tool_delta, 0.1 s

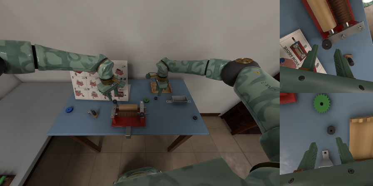R 131 488 449, -1 100 0, -12 0 99, 42. L -156 426 354, 0 100 0, -64 0 -77, 36. Base. Camera 590, 0 74 67, 100 0 0

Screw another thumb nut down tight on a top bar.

R506521528499500479500 L497532480500501506500 B500500500
